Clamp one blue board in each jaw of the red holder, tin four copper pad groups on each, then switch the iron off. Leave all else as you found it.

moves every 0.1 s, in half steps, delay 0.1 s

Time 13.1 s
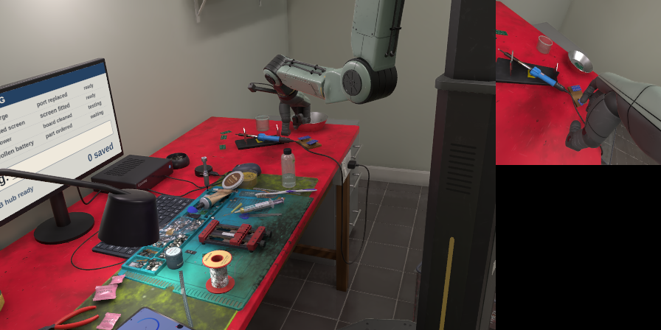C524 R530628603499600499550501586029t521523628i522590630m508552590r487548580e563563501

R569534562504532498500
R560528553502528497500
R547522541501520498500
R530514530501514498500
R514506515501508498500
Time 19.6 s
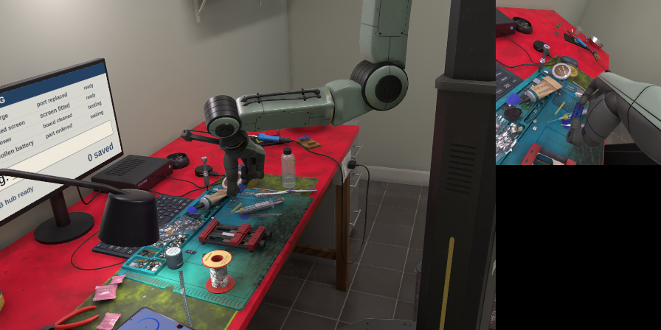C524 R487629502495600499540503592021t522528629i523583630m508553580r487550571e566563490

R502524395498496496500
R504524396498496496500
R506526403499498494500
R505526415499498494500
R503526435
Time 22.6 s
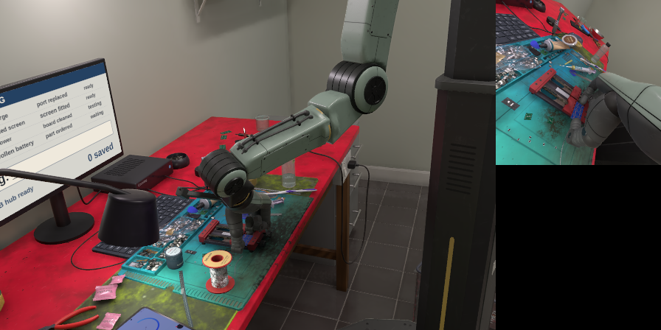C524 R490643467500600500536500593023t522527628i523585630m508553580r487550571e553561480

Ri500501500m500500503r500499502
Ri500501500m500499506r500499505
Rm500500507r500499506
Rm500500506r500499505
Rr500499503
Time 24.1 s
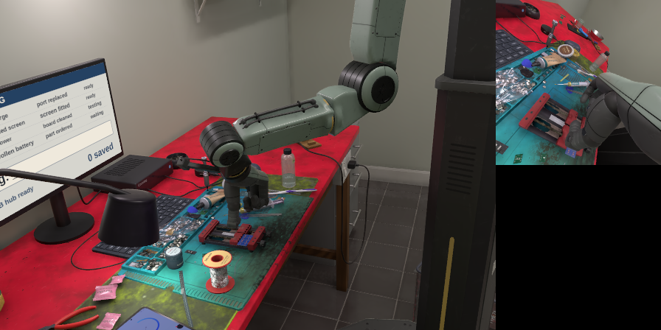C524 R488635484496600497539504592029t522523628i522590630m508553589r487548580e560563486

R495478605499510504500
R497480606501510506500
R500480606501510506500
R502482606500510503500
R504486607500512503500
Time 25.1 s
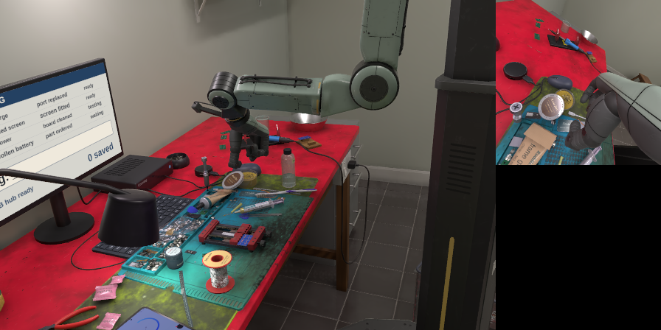C524 R491626545491599495559510580029t522523628i522590630m508553589r487548580e563563493

R528502604502516497500
R532504602502518497500
R536506600502518497500
R543508598504518495500
R547510596504518495500
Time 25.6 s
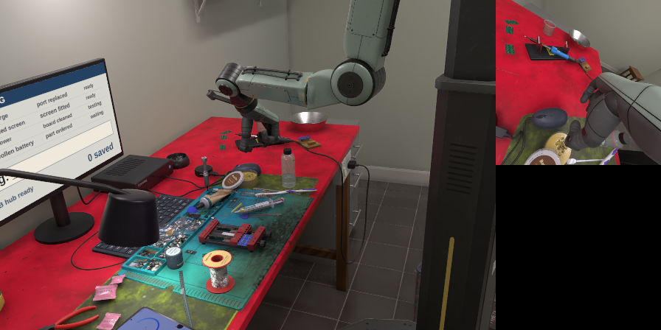C524 R500627570492600495570509570029t522523628i522590630m508553589r487548580e557562498

R548512594502518497500
R551512594502518497500
R555514592504520495500
R557516588504520495500
R560516588504518495500
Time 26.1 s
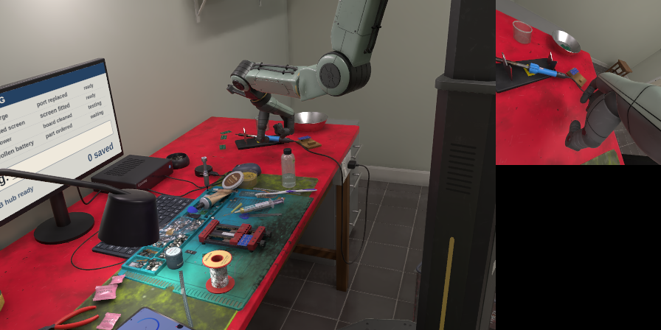C524 R514631595495600497582506557029t522523628i522590630m508553589r487548580e551560510

R561516586502518494500
R561514586502518494500
R561514586502518497500
R558514579502518497500
R552512568502516497500
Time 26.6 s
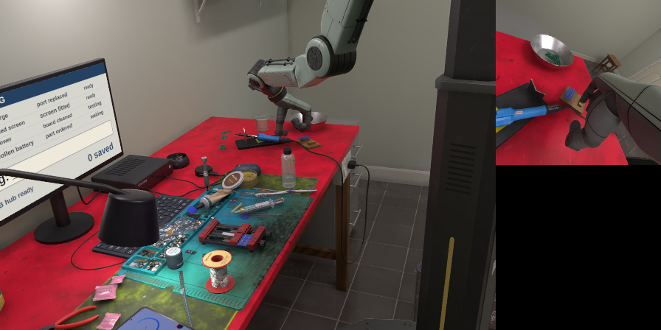C524 R531635619498600499591502542029t522523628i522590630m508553589r487548580e547553529

R541508552502510497500
R527506534502506497500
R513502519503504500500
R504500508503502500500
hold
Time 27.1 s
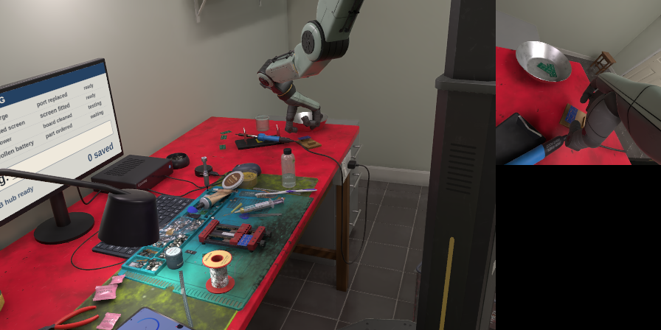C524 R540637629499600500594501535029t522523628i522590630m508553589r487548580e546546542

hold
R500506497
R500514497
R500520500
R499524502
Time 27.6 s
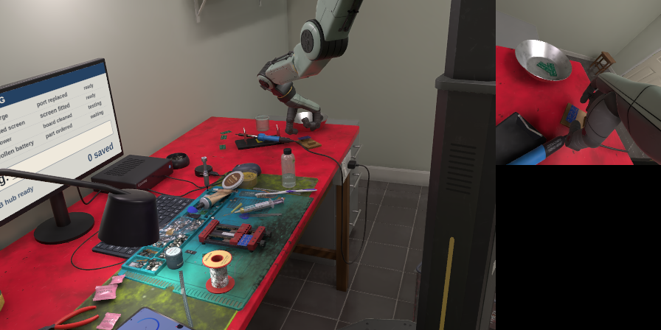C524 R540639629500600500594500535029t522523628i522590630m508553589r487548580e545545543

R500524500
R500520500
R500514500
R498508499
hold
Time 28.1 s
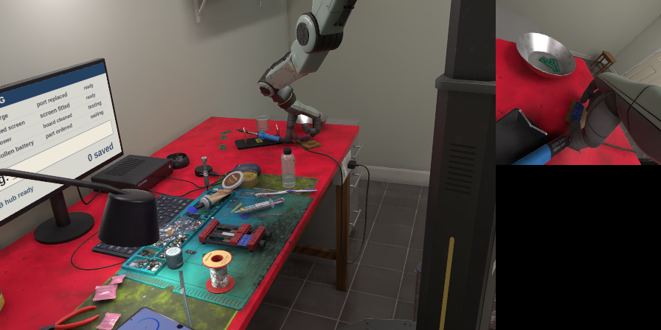C524 R540645629500600500594500535029t522523628i522590630m508553589r487548580e543541548

R500502500
hold
hold
Rt500501500i500498500
Rt501505500i501495500
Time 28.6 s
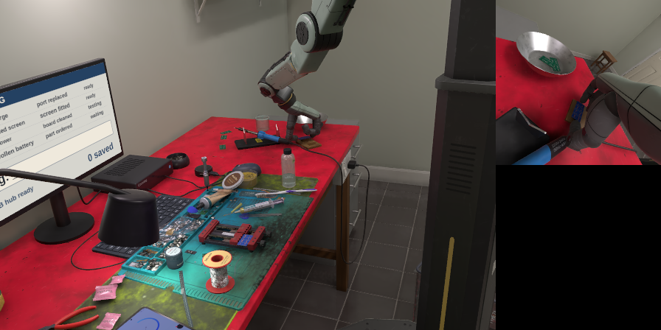C524 R540645629500600500594500535029t522523628i522590630m508553589r487548580e543541548

hold
Rt500504500i500495500
Rt500504500i500495500
Rt500499500i500499500
Rt500501499i500498499m500500499r500500499
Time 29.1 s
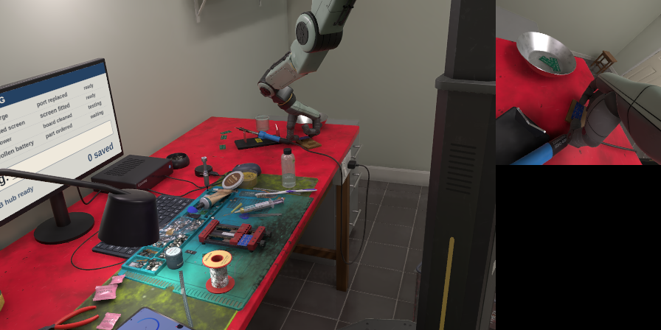C524 R540645629500600500594500535022t522527629i523584631m508553589r487548580e543541548

Rm500500496r500500496
Rt500503499i500497499
Rm500500496r500500496
Rm500500496r500500497
Rm500500496r500501497
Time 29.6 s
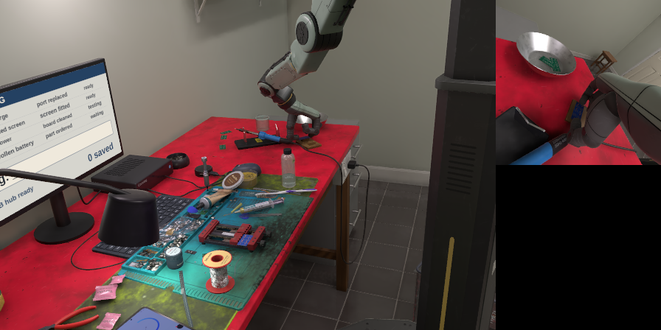C524 R540645629500600500594500535021t522528628i523583630m508553585r487548575e543541548

Rm500500497r500501497
hold
hold
R500500500
R500496500
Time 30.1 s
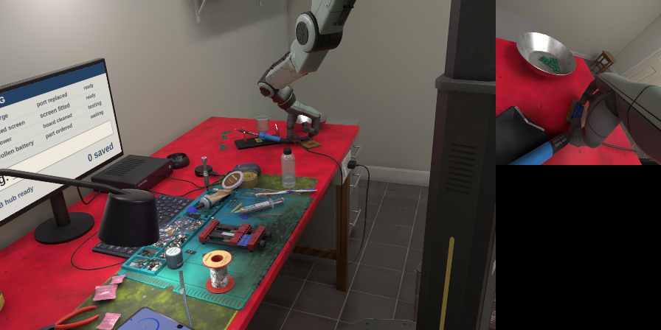C524 R540645629500600500594500535021t522528628i523583630m508553581r487549572e543541548

R498488496
R494480491498498499500
R482476477498496499500
R470474463500494500500
R457476444499488502500
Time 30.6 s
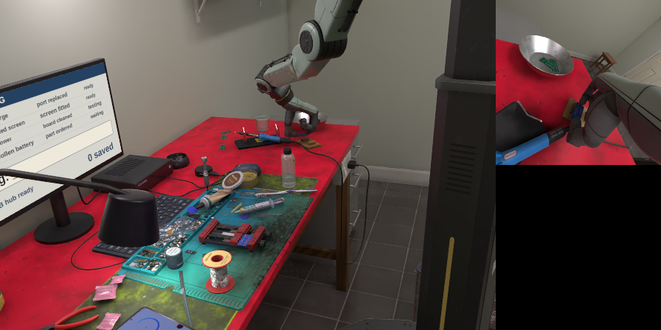C524 R536639625500600500593500538021t522528628i523583630m508553581r487549572e545548539

R443480429499484502500
R436482419499484502500
R433482415498484503500
R433484412496482502500
R436484411496482502500
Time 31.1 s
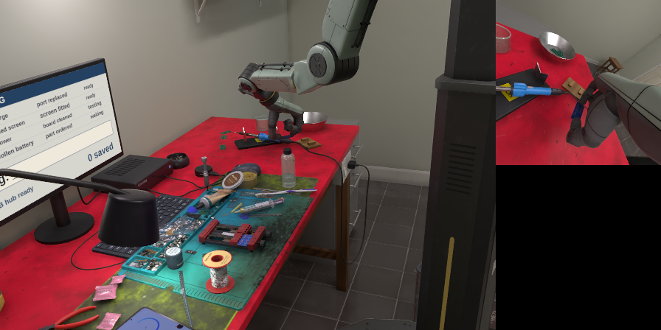C524 R519634603499600499586502552021t522528628i523583630m508553581r487549572e548557518

R437484410498482503500
R440484409498482503500
R442486406498482503500
R446488404495482504500
R450490402495482504500
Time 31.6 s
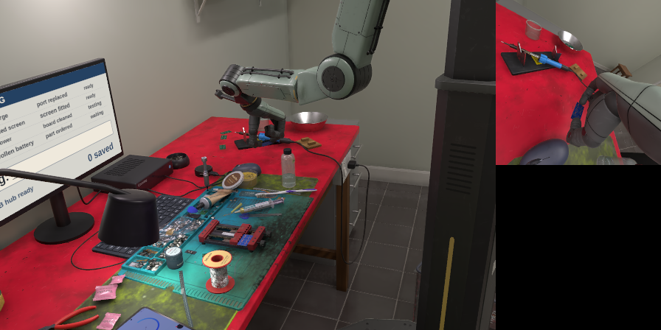C524 R503629577497600497576504565021t522528628i523583630m508553581r487549572e552561504

R454490400496482505500
R458492398498482503500
R465494395498482503500
R471496393495482504500
R474500392495482504500
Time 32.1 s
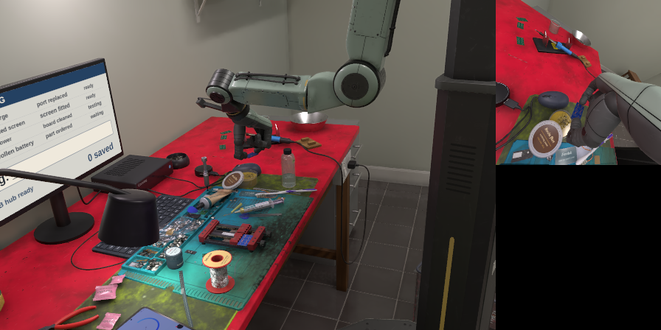C524 R493627552495600496565506576021t522528628i523583630m508553581r487549572e557562496

R481504390498484503500
R488506390498484503500
R494508389496484502500
R497512389496484502500
R501516390497486500500
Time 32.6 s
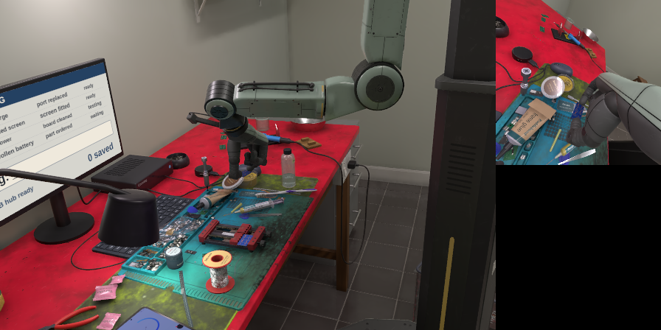C524 R489628522494600494552508585021t522528628i523583630m508553581r487549572e565563491

R505520390496488499500
R508522390496488499500
R510522391497488498500
R511524399497488498500
R511528409497490498500
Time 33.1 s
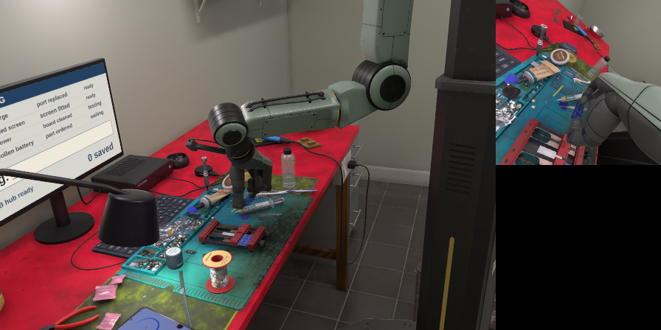C524 R492634490496600493540508591021t522528628i523583630m508553581r487549572e567563490

R509528430497494498500
R504524451498496499500
R501520471
R501514488
hold
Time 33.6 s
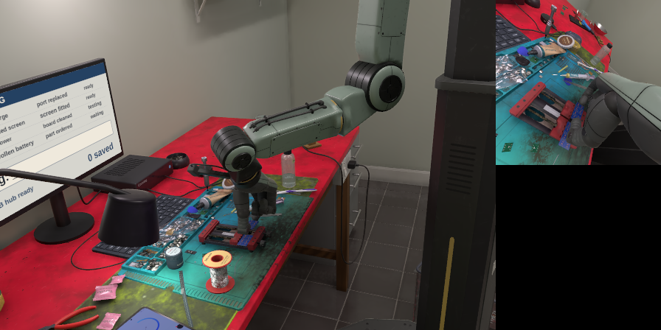C524 R493640478497600493537508592021t522528628i523583630m508553581r487549572e564563488

R500502500497498500500
hold
R500500500500500500500
hold
R502500501
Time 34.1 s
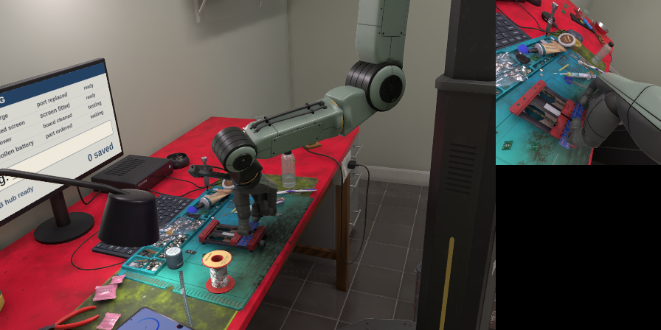C524 R493640478497600492537509593021t522528628i523583630m508553581r487549572e564563488

R500502503
R502504504
R502504504
R502506501
R500506500
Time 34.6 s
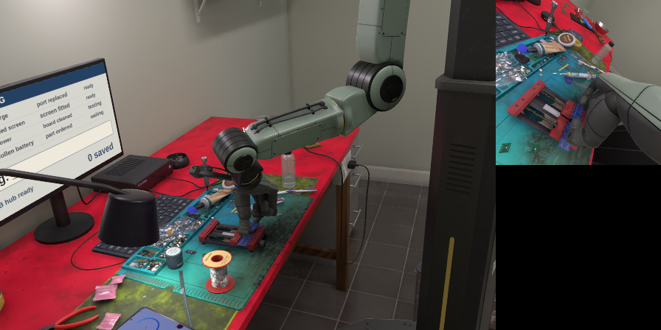C524 R494641478497600492537509593021t522528628i523583630m508553581r487549572e564563488

R500504500
R500504500
hold
hold
Rm500500499
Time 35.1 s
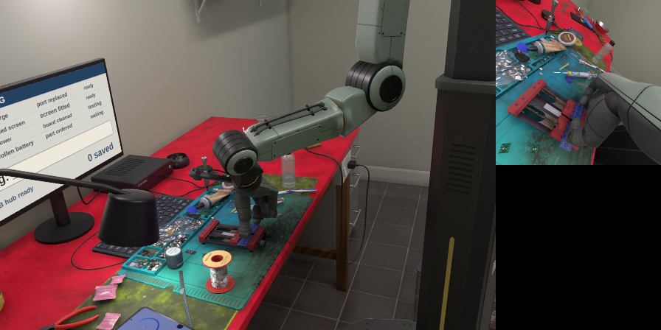C524 R494642478497600492537509593021t522528628i523583630m508553581r487549572e564563488

Ri500499500
Rt500499500i500501500m500500501
Rm500500501
Rt500498500i500501500
Ri500501500
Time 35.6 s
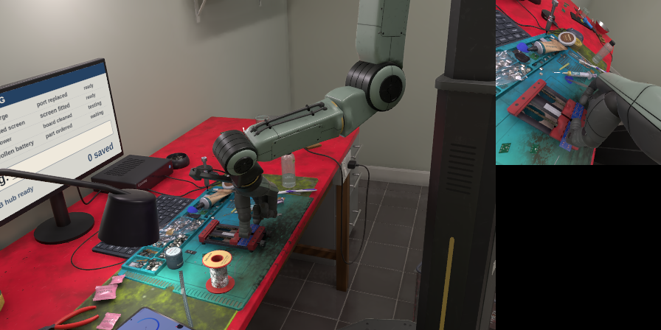C524 R494642478497600492537509593022t522527628i523584630m508553581r487549572e564563488

Ri500501500
Ri500502500m500500501r500500501
Rm500500504r500499504
Rm500500506r500499506
Rm500500506r500499506
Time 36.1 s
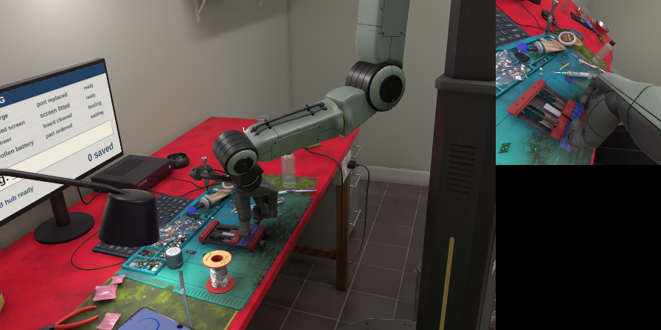C524 R494642478497600492537509593024t522526628i523586630m508553584r487549574e564563488

Rm500500504
R502496501r500500502
R503492500m500500501
R507484497m500500501r500500501
R512474494
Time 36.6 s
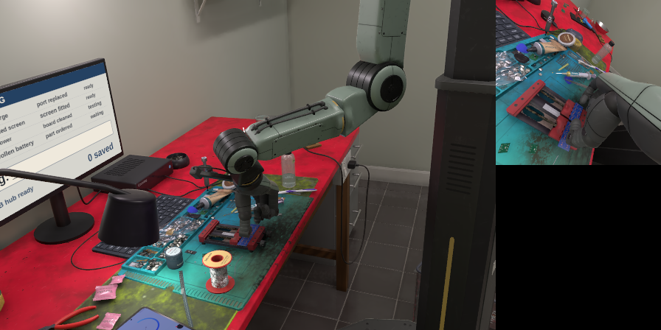C524 R494641478497600492537509593024t522526628i523586630m508552589r487548579e564563488

R521464491
R528460488
R524468490
R517478493
R510490497
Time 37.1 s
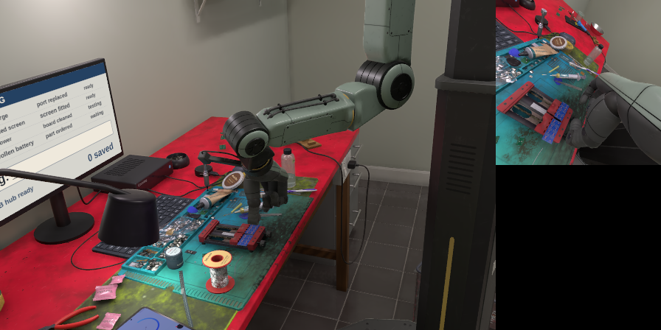C524 R500631476496600492537509593024t522526628i523586630m508552589r487548580e570563491

hold
hold
hold
Rt512506504i499508503m500500506r500500501
Rt541527502i500536509m498510533r500497516
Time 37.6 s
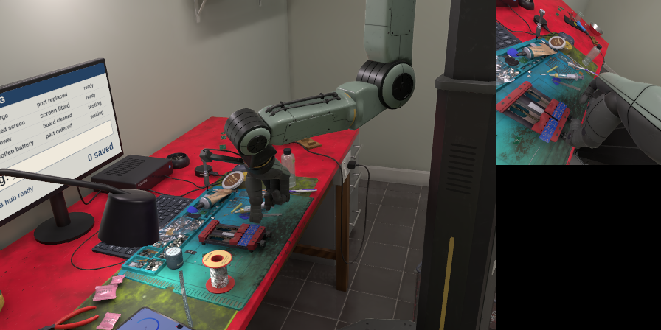C524 R501631476497600492537509593024t522526628i523587630m508552590r487548580e570563491

Rt557551489i505565500m497558560r497526553
Rt547569470i509567487m497611539r492586558
Rt512572458i510547478m500613502r491621520
Rt491551468i508518488m502571477
Rt486527482i505508492r498544478
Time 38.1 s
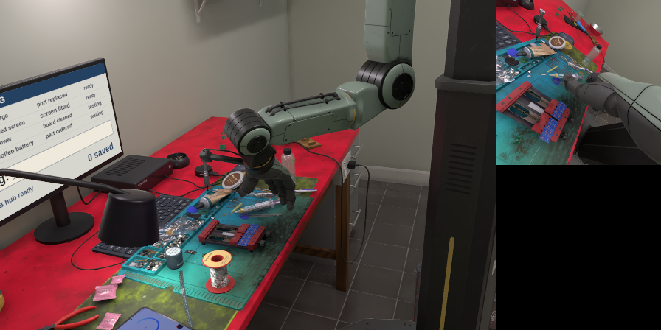C524 R500631476497600492537509593039t584607598i531666622m505665638r478646637e570563491

Rt490509495i503504496m500511490r500515488
R500500497t494503500i501504496m500507493r500506494
R499504487500498500500r500504496
R499510474503496500500t499500501r500501498
R497514463504494498500t501499500m500501499
